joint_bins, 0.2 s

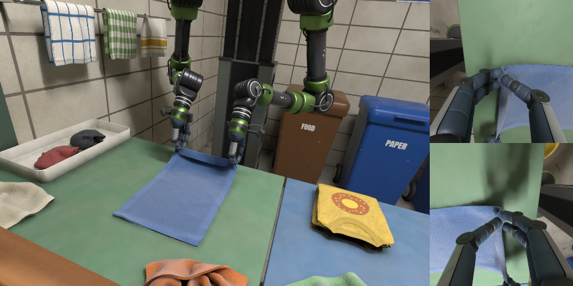R joints -35 -31 134 -22 -71 -144, 292 -119 871, -3 0 -100, -100 0 3, 0, tips 0 -8 146, 12 9 147, -12 8 147. L joints -41 -29 132 -25 -74 -139, 292 93 871, -3 0 -100, 100 0 -3, 0, tips 0 8 143, 12 -8 145, -12 -8 145. Torso joints 656. Base. Camera 1011 264 1273, -86 -29 -43, -36 93 8

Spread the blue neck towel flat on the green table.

124 123 123 127 133 135 0 128 128 128 128 128 128 128 128 128 124 124 123 128 132 135 1 128 128 128 128 129 128 128 128 128 128 128 128 128
